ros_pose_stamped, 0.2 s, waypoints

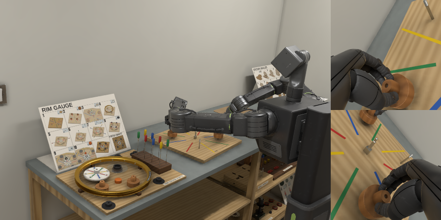R 519 -78 73, -1 2 -100, 92 40 0, 17, tips 11 25 104, 19 54 105, 5 55 105, -9 36 47, -18 35 43. L 658 140 73, 2 2 -100, -93 37 -1, 16, tips 13 -25 104, 20 -54 105, 5 -54 105, -9 -36 47, -18 -35 43. Base. Camera -761 1329 787, 74 -59 -31, -60 -79 7
right_pose: {position: {x: 0.5187, y: -0.0784, z: 0.0731}, orientation: {x: -0.549, y: -0.836, z: -0.004, w: 0.009}}
right_gripper: {position: 0.0168}
right_thumb: {thumb_x: 0.0106, thumb_y: 0.0251, thumb_z: 0.1041}
right_index: {index_x: 0.0191, index_y: 0.0539, index_z: 0.1050}
right_middle: {middle_x: 0.0055, middle_y: 0.0551, middle_z: 0.1054}
right_ring: {ring_x: -0.0087, ring_y: 0.0359, ring_z: 0.0473}
right_little: {little_x: -0.0183, little_y: 0.0347, little_z: 0.0432}
left_pose: {position: {x: 0.6580, y: 0.1397, z: 0.0728}, orientation: {x: -0.563, y: 0.826, z: 0.002, w: 0.012}}
left_gripper: {position: 0.0164}
left_thumb: {thumb_x: 0.0134, thumb_y: -0.0248, thumb_z: 0.1040}
left_index: {index_x: 0.0203, index_y: -0.0540, index_z: 0.1048}
left_middle: {middle_x: 0.0052, middle_y: -0.0536, middle_z: 0.1049}
left_ring: {ring_x: -0.0088, ring_y: -0.0360, ring_z: 0.0467}
left_little: {little_x: -0.0184, little_y: -0.0348, little_z: 0.0430}
base: {forward: 0.0000, left: 0.0000, turn_left: 0.000}

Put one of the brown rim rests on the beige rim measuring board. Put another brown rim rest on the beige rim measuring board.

right_pose: {position: {x: 0.5185, y: -0.0778, z: 0.0654}, orientation: {x: -0.548, y: -0.836, z: -0.004, w: 0.009}}
right_gripper: {position: 0.0020}
right_thumb: {thumb_x: 0.0137, thumb_y: 0.0391, thumb_z: 0.0991}
right_index: {index_x: 0.0187, index_y: 0.0463, index_z: 0.1030}
right_middle: {middle_x: 0.0049, middle_y: 0.0490, middle_z: 0.1031}
right_ring: {ring_x: -0.0090, ring_y: 0.0353, ring_z: 0.0469}
right_little: {little_x: -0.0180, little_y: 0.0347, little_z: 0.0433}
left_pose: {position: {x: 0.6579, y: 0.1403, z: 0.0650}, orientation: {x: -0.563, y: 0.826, z: 0.002, w: 0.012}}
left_gripper: {position: 0.0019}
left_thumb: {thumb_x: 0.0151, thumb_y: -0.0388, thumb_z: 0.0999}
left_index: {index_x: 0.0189, index_y: -0.0454, index_z: 0.1021}
left_middle: {middle_x: 0.0051, middle_y: -0.0480, middle_z: 0.1028}
left_ring: {ring_x: -0.0090, ring_y: -0.0362, ring_z: 0.0463}
left_little: {little_x: -0.0181, little_y: -0.0349, little_z: 0.0432}
base: {forward: -0.0001, left: 0.0000, turn_left: 0.000}
